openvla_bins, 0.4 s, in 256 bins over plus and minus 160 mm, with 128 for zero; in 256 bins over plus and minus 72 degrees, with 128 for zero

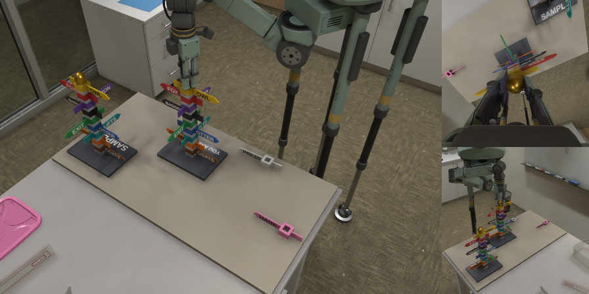R -98 -196 1179, -1 70 72, -49 -63 60, 30. Base. Camera 1802, 0 -70 -72

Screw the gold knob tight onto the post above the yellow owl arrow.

128 128 128 128 191 193 44 128 128 128
